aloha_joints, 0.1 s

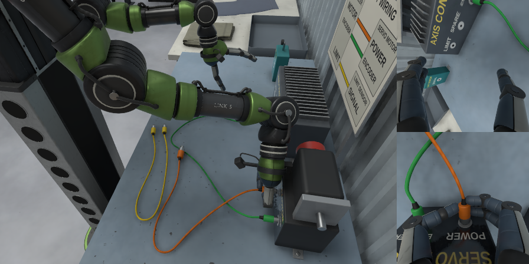R joints -18 20 54 -39 -87 -68, 544 -144 43, 1 -1 -100, -5 100 -1, 11, tips 0 -13 128, 12 12 130, -12 17 131. L joints 12 -21 114 10 -88 7, 430 271 145, 70 10 -71, -64 -35 -68, 126, tips 0 75 145, 12 -74 147, -12 -74 147. Torso joints 844. Base. Camera 461 -523 645, -16 68 -71, 98 19 -4
[0.212, -0.366, 1.986, 0.171, -1.528, 0.124, 1.00, 0.000, 0.075, 0.145, 0.012, -0.074, 0.147, -0.012, -0.074, 0.147, -0.314, 0.347, 0.945, -0.679, -1.514, -1.189, 0.09, 0.000, -0.013, 0.128, 0.012, 0.012, 0.130, -0.012, 0.017, 0.131, 0.844, 0.000, 0.000, 0.000]

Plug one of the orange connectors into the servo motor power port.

[0.211, -0.363, 1.982, 0.171, -1.529, 0.125, 1.00, 0.000, 0.075, 0.145, 0.012, -0.074, 0.147, -0.012, -0.074, 0.147, -0.308, 0.387, 0.888, -0.681, -1.494, -1.180, 0.00, 0.000, 0.001, 0.119, 0.012, 0.001, 0.124, -0.012, 0.004, 0.124, 0.844, 0.000, 0.000, 0.000]
